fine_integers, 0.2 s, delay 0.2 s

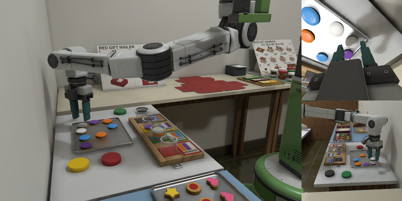R 907 -83 50, 0 0 -100, 81 -59 0, 44. Base. Camera 811 800 372, -19 -94 -30, -98 20 -1
90687,-8311,4987,-27988,-14204,36,4374,0,0,0

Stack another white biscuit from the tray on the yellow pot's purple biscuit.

90655,-8219,3428,-27555,-15060,6,4375,12,-8,0
